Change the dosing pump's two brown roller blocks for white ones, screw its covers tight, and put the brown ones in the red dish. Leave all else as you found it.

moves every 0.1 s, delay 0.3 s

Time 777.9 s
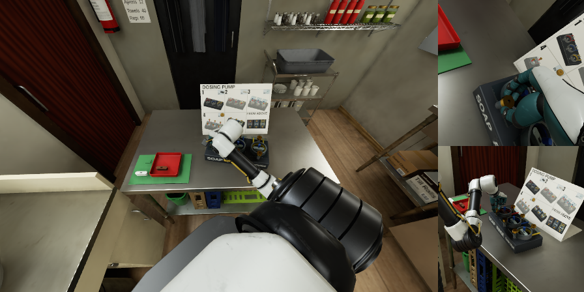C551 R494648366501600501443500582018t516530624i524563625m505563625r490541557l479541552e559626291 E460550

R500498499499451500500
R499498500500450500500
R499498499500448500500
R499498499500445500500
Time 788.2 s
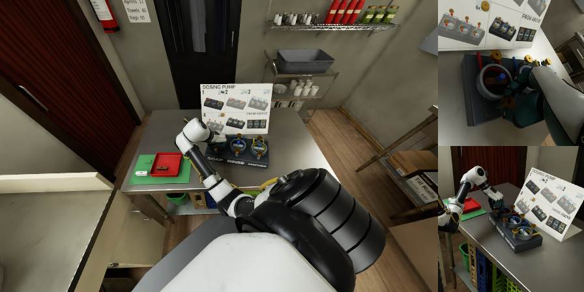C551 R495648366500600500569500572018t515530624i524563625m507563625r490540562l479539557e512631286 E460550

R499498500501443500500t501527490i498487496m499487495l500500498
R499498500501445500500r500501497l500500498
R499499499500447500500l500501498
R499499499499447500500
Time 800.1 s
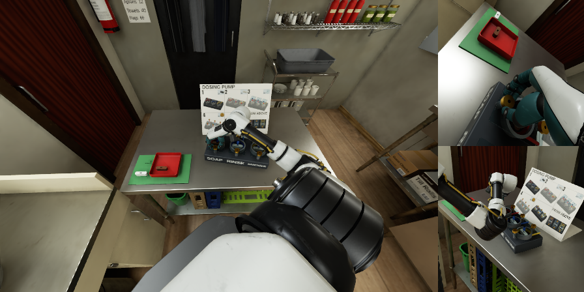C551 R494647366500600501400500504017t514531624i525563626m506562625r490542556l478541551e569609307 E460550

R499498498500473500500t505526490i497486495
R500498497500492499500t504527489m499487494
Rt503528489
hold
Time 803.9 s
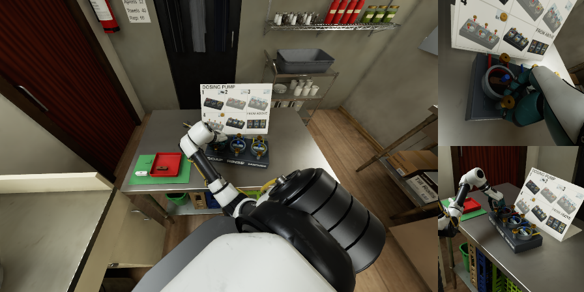C551 R494647366499600501558500581020t515529625i524564626m506565625r490540566l479539560e516633283 E460550

R500498499500468500500t501519494
R501499499500453500500r499500497l500500498
R501499499500448500500r499500497l500500498
R500498499500448500500t501523492i499488496m500489496l500500498
R500499499500448500500t500526490i498486495m500488495r500501497l500501498
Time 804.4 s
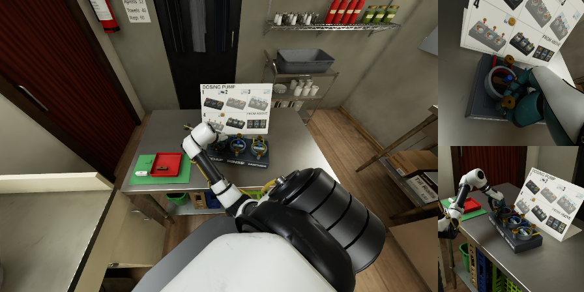C551 R495647366500600500541500591018t516530624i523562626m506563625r491540561l480539555e521634282 E460550

R500499499501448500500t500528489i498485494m500487494l500501498
R500499498500448500500
R500499498500449500500r500501499l500501499
R500499499499450501500m499486494
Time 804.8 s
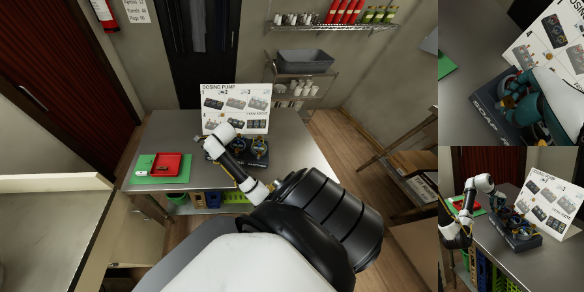C551 R494647367500600500469500595017t516529624i524562626m506562625r490540559l479539553e548631286 E460550

R500499499499451501500
R500499499499452500500i497486495r500501499l500501499
R500499499500452500500
R500499499500450500500
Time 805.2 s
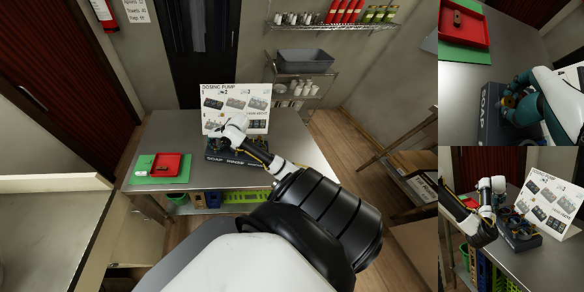C551 R494647366500600501414500550017t515530624i524562625m507563625r490541557l478541551e571614299 E460550

R500498499499448500500
R500499499499448500500
R499498499499455500500
R499496499500474500500
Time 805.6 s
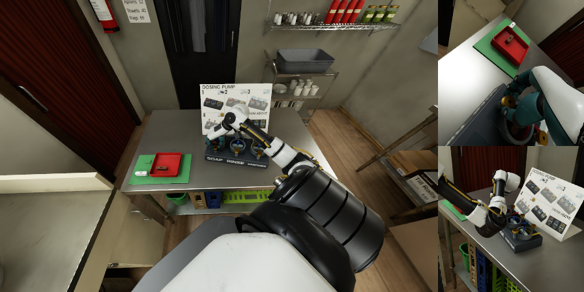C551 R494647366500600501401500483017t515530624i524562625m506563625r490542556l478542551e565610310 E460550

R499495499
R500494499
R500494498
hold
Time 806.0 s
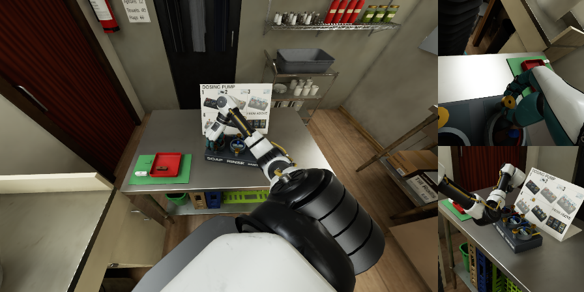C551 R494647366499600500427499431017t514530624i524561625m506563625r490542556l478542551e546612316 E460550

hold
hold
R499486500500501500500
R494476501500504500500
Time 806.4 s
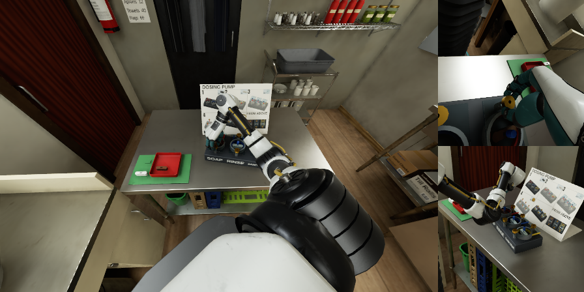C551 R494646366499600500428500431017t514530624i524561625m506563626r490542556l478542551e546612317 E460550

R478477505500515500500
R460488509500527500500
R450496511500535500500t504527489m499485493r499501500
R448501512500537500500
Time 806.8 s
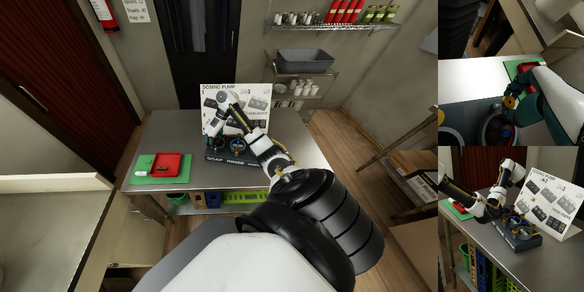C551 R492640367499600500425500434017t514530624i524561625m506563626r490542556l478542551e546611318 E460550

R450511512500538500500
R454520512501539500500
R458529510501539500500
R462534509501538500500
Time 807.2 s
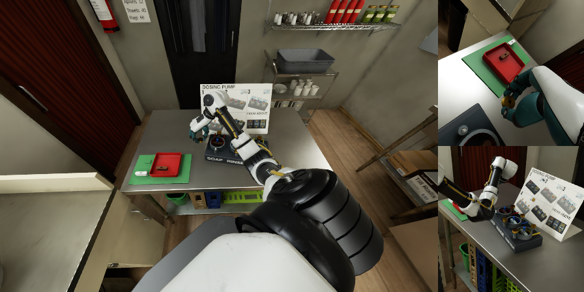C551 R473640372500600499403500477017t515530624i524562625m506563625r490543556l478542551e535615316 E460550

R464537508501536500500
R467535508502534500500
R472530506502529499500
R478525504501522499500
